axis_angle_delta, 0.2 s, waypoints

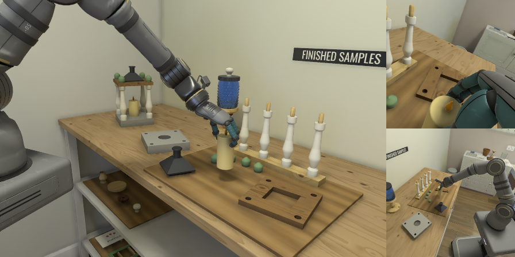R 431 -376 950, 38 -17 -91, -41 -91 0, 39, tips 11 8 104, 17 60 105, 3 61 105. Base. Camera -247 -583 1199, 87 39 -30, 42 -91 2

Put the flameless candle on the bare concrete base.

position: 2.0 2.7 1.3; rotation: 0.00 0.00 1.00 5.0; gripper: 2.4; thumb: 0.1 1.0 -0.1; index: 0.0 -0.7 -0.2; middle: 0.0 -0.3 -0.1
